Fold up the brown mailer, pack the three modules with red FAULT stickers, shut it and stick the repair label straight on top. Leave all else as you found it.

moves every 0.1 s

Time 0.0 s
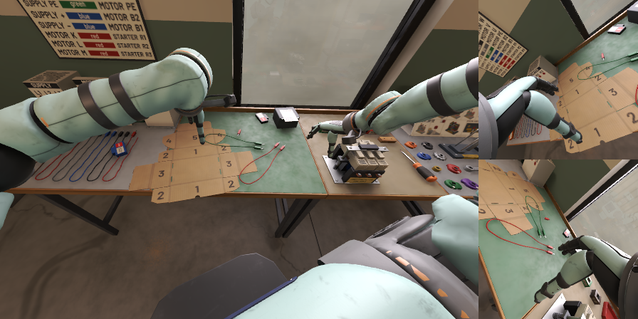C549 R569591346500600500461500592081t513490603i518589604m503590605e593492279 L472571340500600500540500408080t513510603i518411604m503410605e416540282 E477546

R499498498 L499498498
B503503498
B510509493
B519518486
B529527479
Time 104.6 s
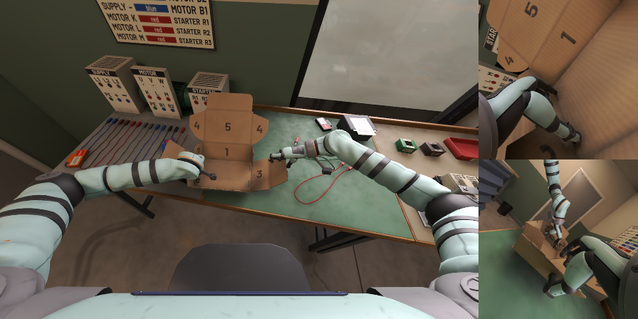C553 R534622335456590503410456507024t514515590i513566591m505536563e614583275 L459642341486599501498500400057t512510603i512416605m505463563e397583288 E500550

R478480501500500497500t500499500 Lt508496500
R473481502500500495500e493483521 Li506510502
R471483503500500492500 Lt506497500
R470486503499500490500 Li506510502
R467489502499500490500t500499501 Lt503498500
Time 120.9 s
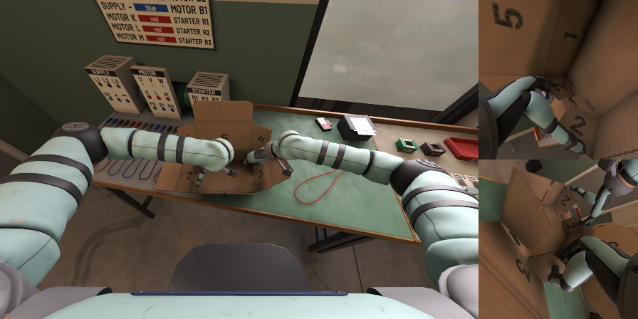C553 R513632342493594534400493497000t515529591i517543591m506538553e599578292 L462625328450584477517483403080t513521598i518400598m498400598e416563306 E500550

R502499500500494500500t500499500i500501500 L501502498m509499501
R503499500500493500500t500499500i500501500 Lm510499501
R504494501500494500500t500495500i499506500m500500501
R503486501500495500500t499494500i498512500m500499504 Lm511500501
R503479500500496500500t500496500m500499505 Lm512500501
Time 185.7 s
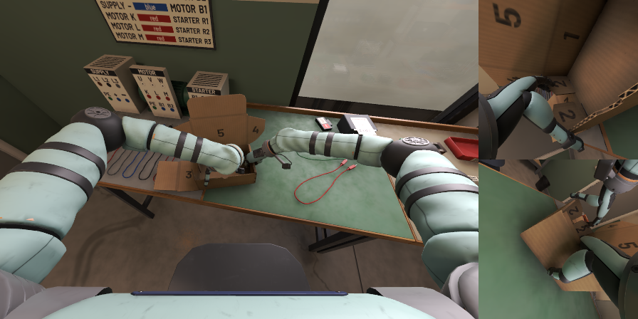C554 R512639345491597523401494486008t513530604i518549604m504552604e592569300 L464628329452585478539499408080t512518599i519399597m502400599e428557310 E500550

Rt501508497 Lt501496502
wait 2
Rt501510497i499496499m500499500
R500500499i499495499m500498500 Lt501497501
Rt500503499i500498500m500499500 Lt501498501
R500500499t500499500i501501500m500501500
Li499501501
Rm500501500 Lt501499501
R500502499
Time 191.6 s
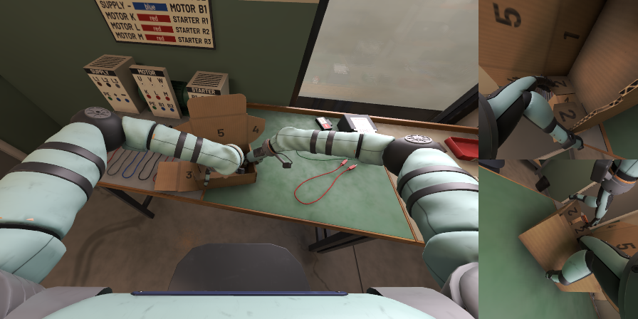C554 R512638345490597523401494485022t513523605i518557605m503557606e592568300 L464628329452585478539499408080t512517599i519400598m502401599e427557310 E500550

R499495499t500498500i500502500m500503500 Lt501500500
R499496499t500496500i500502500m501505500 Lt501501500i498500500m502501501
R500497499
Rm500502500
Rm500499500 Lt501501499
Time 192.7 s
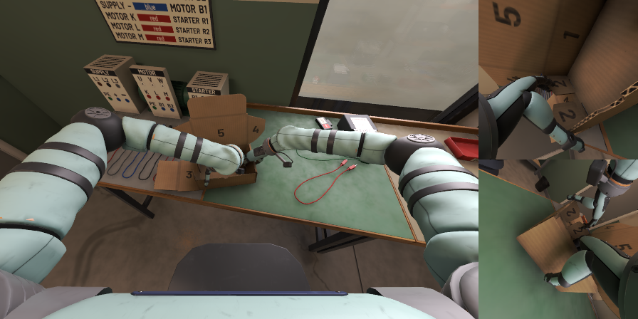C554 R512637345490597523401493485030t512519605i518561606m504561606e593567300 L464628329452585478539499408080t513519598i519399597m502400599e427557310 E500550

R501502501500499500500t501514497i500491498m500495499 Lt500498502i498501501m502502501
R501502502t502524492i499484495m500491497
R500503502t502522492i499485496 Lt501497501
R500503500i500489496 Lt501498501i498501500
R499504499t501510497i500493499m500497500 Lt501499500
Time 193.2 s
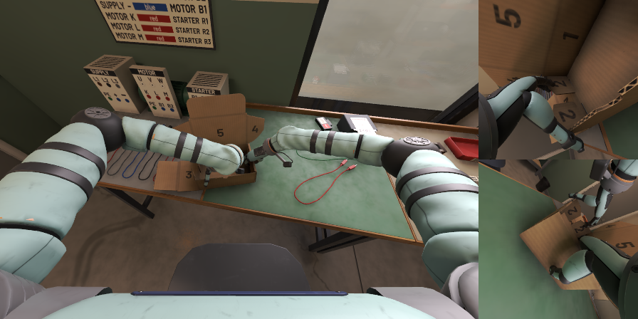C554 R513638346490597523401493484005t513534601i517551603m504553602e592569300 L464628329452585478539499408080t512519599i519399597m502400599e427557310 E500550

R499506499t501507498i500494499 Li499500500
R499507499500499500500t501505499i500497500m500499501 Lt501500500m502501501
R499509499t501502500i500499500m500501501
R500509499t501499501i500502500m500503501
Rt501498501i500504501
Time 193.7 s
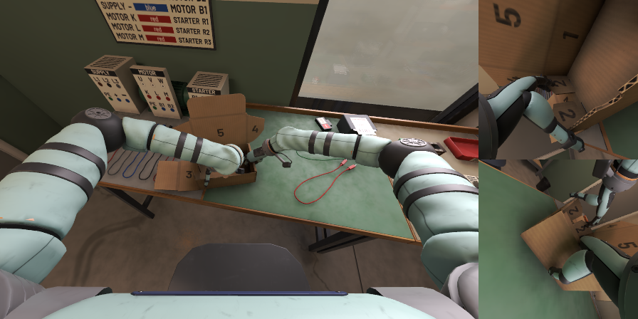C553 R513639346490597523401494484008t513531603i517550604m504552604e591570301 L464628330452585478539499408080t512519599i519399597m502399599e427558311 E500550

Rt500497501m500503501
Rt500493501i500503501
Rt500493501m500501501
hold
R502507500t500498501
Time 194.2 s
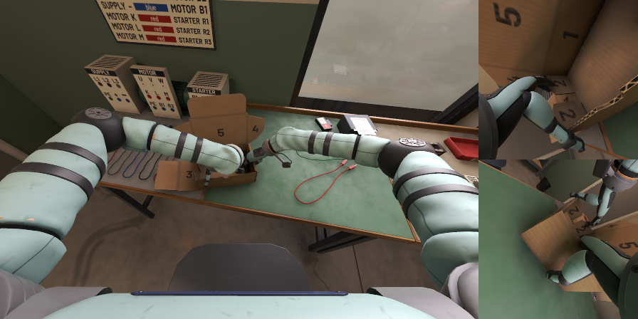C553 R513640346490597522402494484019t513523604i517554605m504555605e591570301 L464628330452585478539499408080t513519599i519399597m502399600e428558311 E500550

hold
hold
hold
R500499500500500500500
L500499500
L500499500
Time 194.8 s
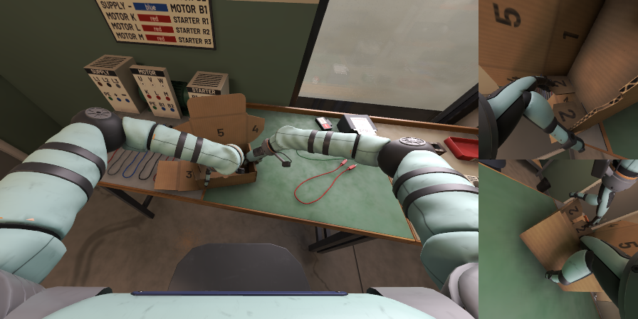C554 R512639346490597521401494484020t513523605i517555605m504555605e591570301 L464628329452585478539499408080t512519599i519399597m502400600e427557310 E500550

hold
hold
R502505499501500501500 Li498500499
R503509498502500501500i501500500 L500500500
R504510498
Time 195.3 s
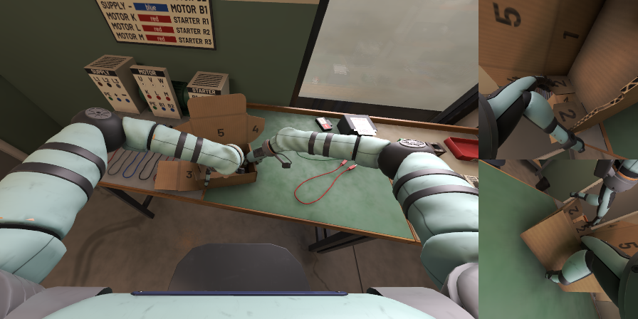C553 R513640346490597523401493484020t513523605i518555605m504555605e592571300 L464628330452585478539499408080t512519598i519399597m502400600e428558311 E500550

R504511499
R504512499 L501500500
R505513499 Lt500499501i498501501
R505514499 Lt500498501m502502501
R505515500i499499501
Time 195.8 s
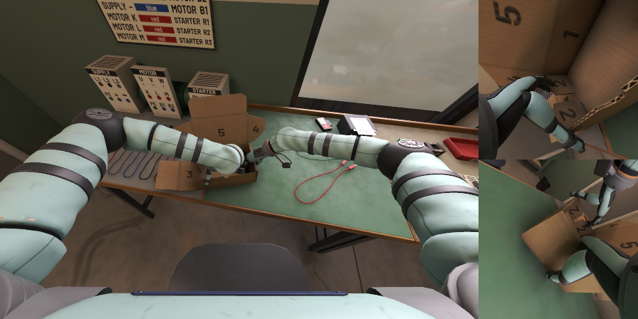C553 R513640347490597522401493485020t513523605i518555605m504555605e592571301 L464628330452585478539499408080t513520599i519399597m502400600e428558311 E500550

Ri499500500 Lm502502500
Lt500499500
hold
Li498500500
R504514500t500502499
R503510500i500499500m500499500
R503505500t500502500i500498500m500498500 L500500501
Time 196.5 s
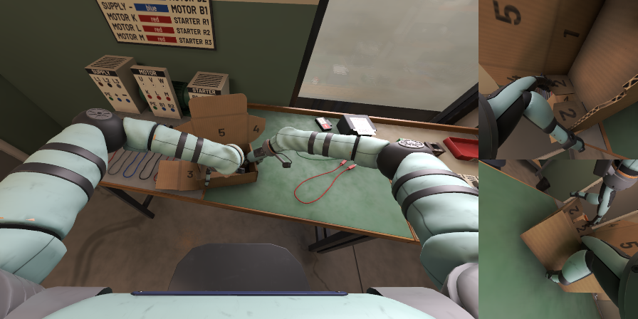C553 R513640347490597522401494485018t513524604i517555605m504555605e591571301 L464628330452585478539499408080t513519598i519399597m501400599e428558311 E500550

R503500501502498501500t500504499m500499499
R502497501t501509498i500495499m500497499
R502496501t501513496i500492497m500496498
Rt501514496i500491497m500496499
Rt501512496m500497499
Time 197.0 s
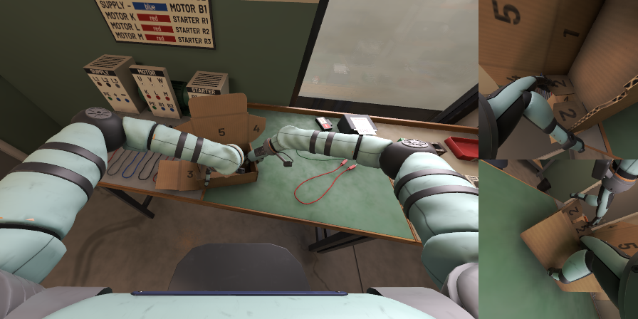C554 R513639346490597523402493483009t513530603i518551604m504552604e592570299 L464628329452585478539499408080t512520598i519399597m501400599e427557310 E500550

R499497498t501512495i500494498m500497499
Rt501513495m500497499
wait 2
Rm500499500
Rt501513495
R499499498
R499502498t501514495m500498499
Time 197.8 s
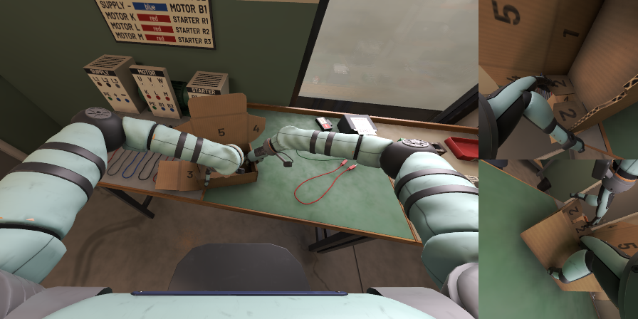C554 R513639346490597523402494483006t513531603i518549603m504549604e592570299 L464628329452585478539498408080t512520598i519399597m501400599e427557310 E500550

R499504498
R500506498i499496499
R500507499
R500508499
Rt501513495i500495498m500499500
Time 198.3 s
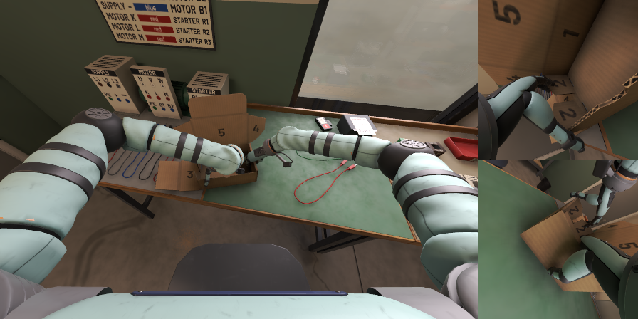C553 R513640347490597523402494483005t513531603i517548603m504549603e591571300 L464629330452585478539498408080t512519598i520399597m501400599e428558311 E500550

Li498501500
hold
L500498500
Ri500495499 L500491500t500498501i498502501m502502501e503488502
L499483500t500496502i498502501e503477503
L499478500t500498501i498502501
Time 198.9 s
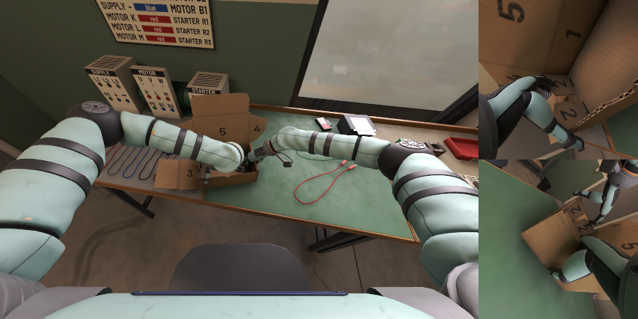C553 R513640347490597522402493483005t513531603i518548604m504549603e591571300 L464625330452585478539498408080t513518599i519400597m502401600e428553311 E500550

L499478500t500496502i498502501m501502501
L499483500t500493503i499504502m500503501
L500490500t500492503i500504502m500503501
L501494501500502498500t500504498i500499500m500501501
L502496503500503497500t500503500i500501502m500503503
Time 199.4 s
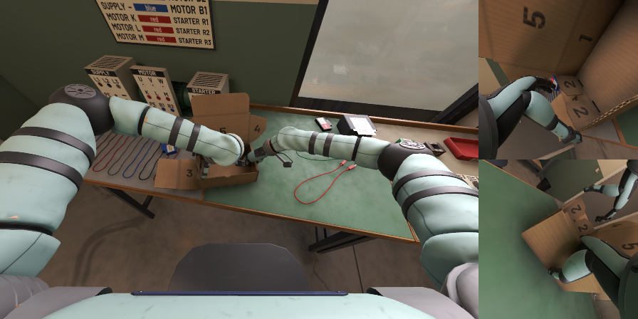C553 R513640347489597523402493483005t513531603i518548604m504549603e591572300 L464618330453586479538498408080t512511602i518404599m503404601e427546311 E500550

L503497504499504495500t500503500i500501502
L504497504499505494500t500499501i500506504m500504503
L505497505500505493500t500494502i500508504m500505502
L505498505500506492500t500493503i500508504m500506502
L505498505499507492500i500507503m500506501
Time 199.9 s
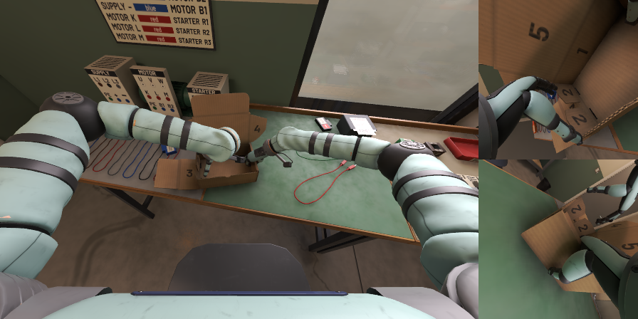C553 R513640347489597523402493483005t513531603i518548604m504549603e591572300 L468617333461590482529493404080t512511603i518410604m503410605e421550310 E500550

L505498505499507492500
L505498504499506492500t500497501i500505501m500505500
L504498504499505493500t500496500i500504500m500505500e487513495
L503498503499505494500t500494500i500504500m500505500e489512495
L502500502499504494500i500504500m500505500
